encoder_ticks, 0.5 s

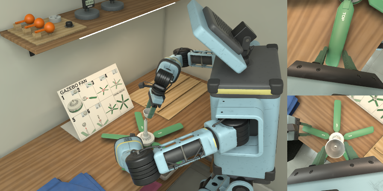R joints 84 27 -81 119 -119 90 63, 404 -46 207, 29 13 -95, 43 -90 1, 56. L joints 88 41 -113 99 -102 41 -35, 440 156 27, 11 -32 -94, -99 8 -14, 48. Torso joints 506. Base. Camera 81 1058 1098, 25 -79 -57, -95 -31 0
3009,2356,1126,3401,698,3077,2766,56,3047,2514,762,3172,888,2519,1652,48,506,0,0,2048

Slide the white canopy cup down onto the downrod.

3006,2343,1122,3362,690,3061,2743,46,3047,2514,762,3172,888,2519,1651,48,506,0,0,2048
